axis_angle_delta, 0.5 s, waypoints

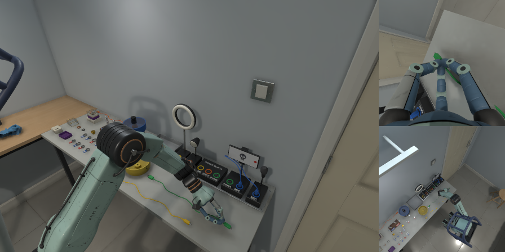R 442 -246 49, -6 -78 -62, 6 61 -79, 0, tips 0 -8 147, 6 1 148, -6 2 148. Base. Camera -34 -437 818, 68 49 -54, 58 -82 -1

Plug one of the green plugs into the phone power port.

position: 0.5 0.1 2.3; rotation: 0.30 -0.78 -0.55 1.9; gripper: 0.9; thumb: 0.0 1.3 -0.8; index: -2.0 -1.0 -1.4; middle: 2.0 -1.0 -1.4
base: 0.0 0.0 0.0
